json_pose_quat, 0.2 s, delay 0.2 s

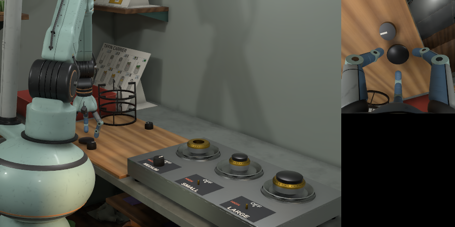R 222 283 54, -1 0 -100, -50 87 0, 71, tips 0 -44 147, 38 22 146, -38 22 147. Base. Camera -638 -1339 673, 59 75 -29, 79 -61 1
{"arm": {"position": [0.222, 0.283, 0.054], "rotation": [0.003, 0.256, -0.967, 0.000], "gripper": 0.071, "thumb": [0.000, -0.044, 0.147], "index": [0.038, 0.022, 0.146], "middle": [-0.038, 0.022, 0.147]}, "base": [0.000, 0.000, 0.000]}

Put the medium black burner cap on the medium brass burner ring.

{"arm": {"position": [0.223, 0.283, 0.029], "gripper": 0.059, "thumb": [0.000, -0.039, 0.147], "index": [0.034, 0.020, 0.146], "middle": [-0.034, 0.019, 0.147]}}
